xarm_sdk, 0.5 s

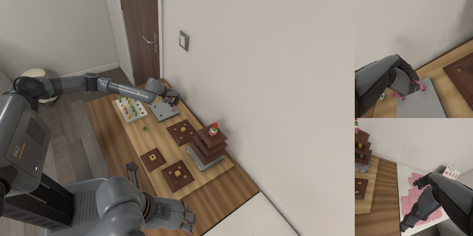R 561 -341 1095, 0 -1 -100, 96 -30 0, 96, tips 17 -13 122, 29 106 123, 6 107 125, -18 107 121. L 725 282 891, 8 -1 -100, -91 -41 -7, 5, tips 17 -34 124, 24 -57 125, 6 -55 124, -13 -41 60. Base. Camera 530 -440 1664, 19 61 -77, 97 -24 5
right.set_servo_cartesian([560.9, -341.0, 1094.9, 179.7, 0.5, 72.8])
right.set_gripper_position(850)
right.move_thumb(16.9, -12.7, 121.9)
right.move_index(29.1, 106.0, 123.5)
right.move_middle(5.6, 107.0, 124.6)
right.move_ring(-18.0, 106.8, 121.1)
left.set_servo_cartesian([725.0, 281.9, 891.5, -176.1, -2.1, -65.9])
left.set_gripper_position(43)
left.move_thumb(16.9, -34.4, 123.8)
left.move_index(24.4, -56.8, 124.8)
left.move_middle(5.6, -54.6, 124.3)
left.move_ring(-13.3, -41.3, 60.4)
base.move(0.0, 0.0, 0.0)

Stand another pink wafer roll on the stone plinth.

right.set_servo_cartesian([560.8, -341.0, 1095.0, 179.7, 0.5, 72.8])
left.set_servo_cartesian([725.1, 281.7, 887.5, -176.1, -2.1, -65.9])
left.set_gripper_position(0)
left.move_thumb(18.2, -40.0, 122.5)
left.move_index(24.4, -52.2, 123.2)
left.move_middle(5.6, -53.3, 123.3)
left.move_ring(-13.3, -41.0, 60.8)
